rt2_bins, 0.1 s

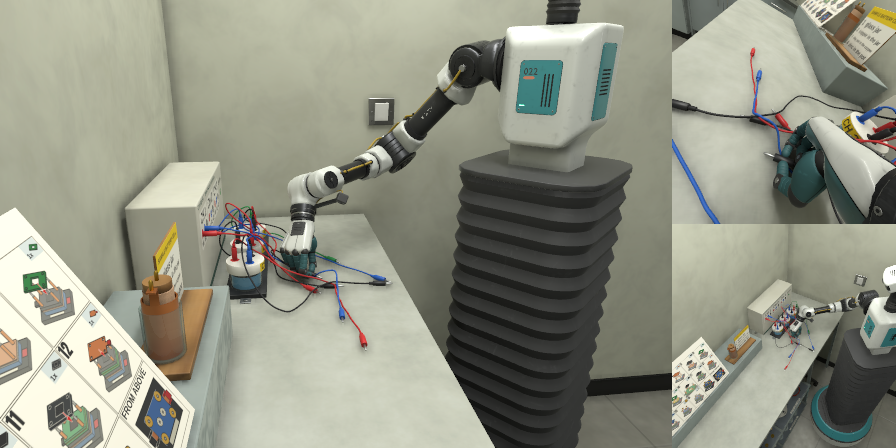R 386 -378 3, -7 14 -99, 89 45 0, 1, tips 17 34 107, 19 55 109, 6 45 63, -10 42 57, -22 42 51. Base. Camera 1129 409 512, -69 -65 -33, -68 73 0

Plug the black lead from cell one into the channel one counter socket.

0 128 128 134 128 128 128 255 128 128 128 128 128 128 128 128 128 128 128 128 128 128 128 128 128 128
